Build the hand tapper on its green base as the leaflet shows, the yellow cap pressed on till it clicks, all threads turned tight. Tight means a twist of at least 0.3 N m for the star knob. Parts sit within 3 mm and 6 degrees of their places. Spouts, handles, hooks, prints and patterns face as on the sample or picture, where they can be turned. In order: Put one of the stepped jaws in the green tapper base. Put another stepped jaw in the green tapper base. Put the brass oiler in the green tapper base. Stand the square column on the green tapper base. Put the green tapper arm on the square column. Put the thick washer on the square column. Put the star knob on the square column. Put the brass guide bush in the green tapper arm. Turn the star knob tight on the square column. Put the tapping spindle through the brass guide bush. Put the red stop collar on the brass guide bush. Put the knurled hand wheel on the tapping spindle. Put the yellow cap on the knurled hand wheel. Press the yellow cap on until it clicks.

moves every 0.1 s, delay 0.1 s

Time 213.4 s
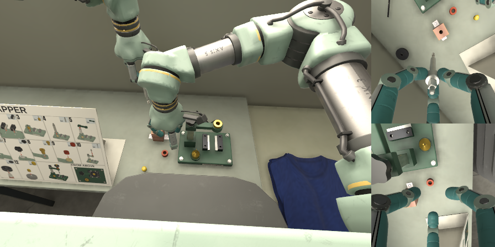C556 R487621321500600500431500427044t500470647i526515647m474515647e554545328 L466591360501600500495500400016t500516646i515491646m487493646e410516319 E503556

R484561510501501500500 L497482509500485500500
R488561510 L498487506501488501500
R491555509 L500492502501493501500i484511490m517509490
R493546506
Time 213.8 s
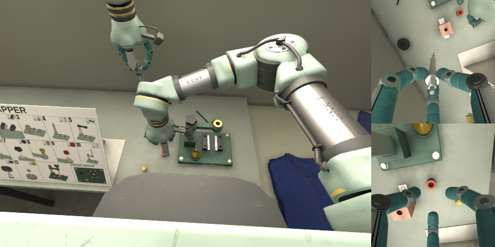C556 R481641324501600500430501428044t500470647i526515647m474515647e547560327 L465586362500600501510501400016t500516646i515491646m487493646e411513318 E503556

R496533504 L501498499500499500500
R498522501
R500511500
L501498498
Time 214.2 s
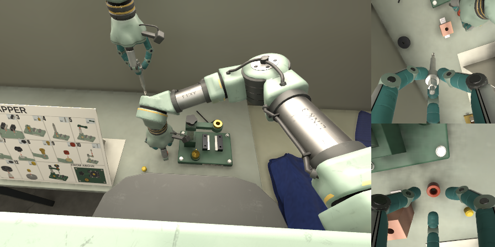C556 R480651325501600500431501428044t500470647i526515647m474515647e545567326 L465586363500600500511500401016t500516646i515492646m487493646e411513318 E503556

hold
hold
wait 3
R502498500
hold
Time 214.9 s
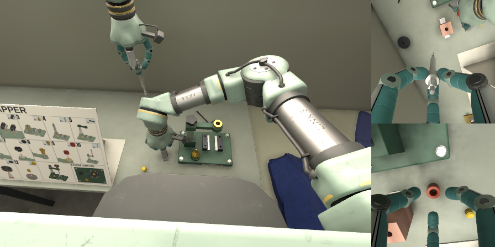C556 R480651325500600501431501428044t500470647i526515647m474515647e545567326 L465586363500600500511500401016t500516646i515492646m487493646e411513318 E503556

hold
L502498498
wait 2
R501510498
R501519498499500501500
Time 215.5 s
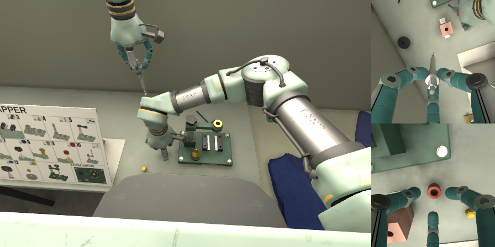C556 R480651326500600501431501428044t500470647i526515647m474515647e545567326 L465586362500600500511500401016t500516646i515492646m487493646e411513318 E503556

R501524497
R501519498 L501499499
R501511498
hold
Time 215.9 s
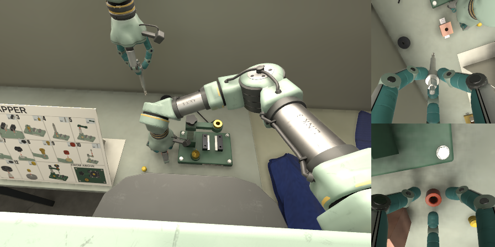C556 R480658325500600499430499428044t500470647i526515647m474515647e545573324 L465586362500600500511500401016t500516646i515492646m487493646e411513318 E503556

hold
R501499499t500506500i496497500m505497500
Ri495497500
Rt500506500m505497500
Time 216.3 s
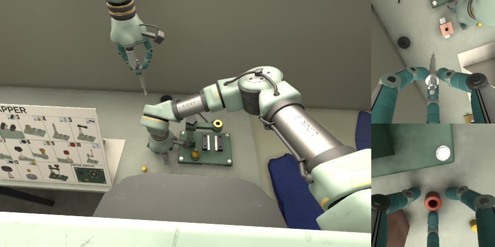C556 R480659325500600500431500428039t500473647i524514647m476514647e545573324 L465586363500600500511500401016t500516646i515492646m487493646e411513318 E503556

Rt500506500i495497500m506497500
Rt500506500i495497500m505497500
Rt500506500i495497500m506497500 Lm516509491
Rt500506499i495497499m506497499
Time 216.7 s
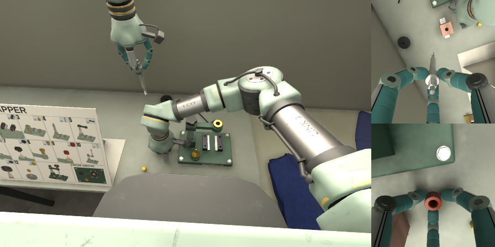C556 R480659325500600500431499428025t500480647i518511647m482510647e545573324 L465586363500600500511500401016t500516646i515492646m487493646e411513318 E503556

Rt500502499i498499499m502499499
Rt500505498i493496497m507496497
Rt500509496i488493494m511493494
Rt500512494i485491492m515491491
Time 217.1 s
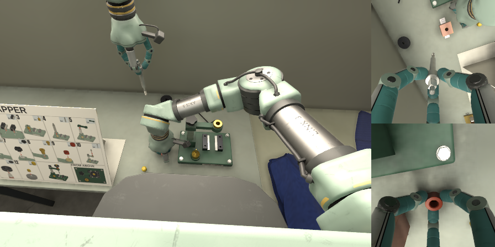C556 R480659325500600500431499428021t500482647i517510647m484510647e545573324 L465586363500600500511500401016t500516646i515492646m487493646e411513318 E503556

Rm514491492
Ri486492493
hold
hold
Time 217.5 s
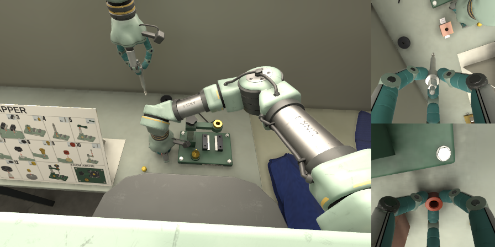C556 R480659325500600500431499428020t500483646i517509647m485509646e545573324 L465586363500600500511500401016t500516646i515492646m487493646e411513318 E503556

R501487498
R502473497
R506454495
R510441492
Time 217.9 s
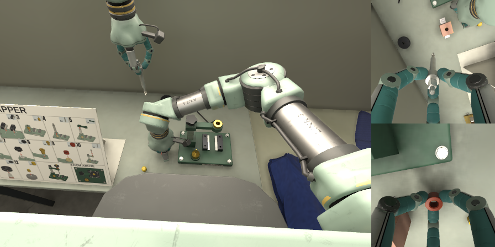C556 R481653325500600500431500428020t500483646i517509647m485509646e546569325 L465586363500600500511500401016t500516646i515492646m487493646e411513318 E503556

R512433489
R514430487
R516430487
R520431489
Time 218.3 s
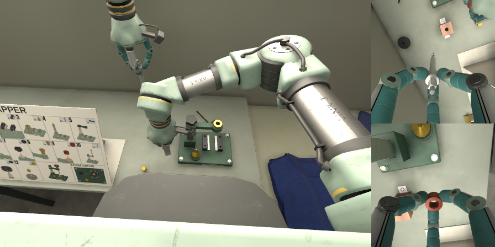C556 R485630321499600500431500428020t500483646i517509647m485509646e552553328 L465586363500600500511500401016t500516646i515492646m487493646e411513318 E503556

R528436495499500501500i485493492
R538442501
R549455511
R558469518
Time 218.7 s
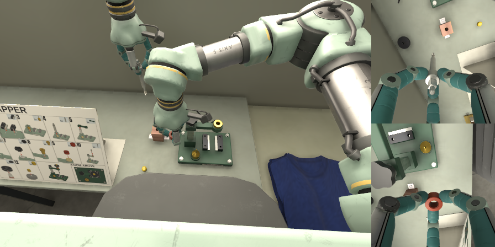C556 R496611321498600500431499428020t500483646i516509646m485509646e566539327 L465586363500600500511500401016t500516646i515492646m487493646e411513318 E503556

R563483525
R563493528
R556500526
R547504521
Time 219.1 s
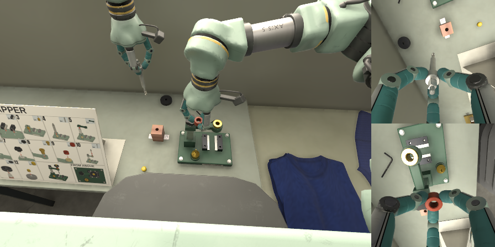C556 R515607330498600499431498428020t500483646i516509646m485509646e585536322 L465586363500600500511500401016t500516646i515492646m487493646e411513318 E503556

R532506514
R520507509
R509506504
hold
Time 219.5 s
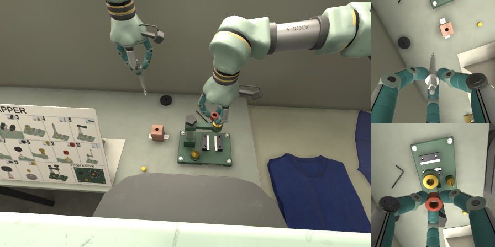C556 R524609335498600499431498428020t500483646i516509646m485509646e592537319 L465586363500600500511500401016t500516646i515492646m487493646e411513318 E503556

hold
hold
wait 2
Lt501486493i483510490m515510491
R499499498
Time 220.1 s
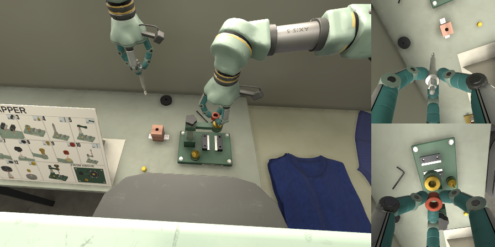C556 R524610335498600499431498428020t500483646i516509646m485509646e592537319 L465586363500600500511500401016t500516646i515492646m487493646e411513318 E503556

hold
hold
hold
hold
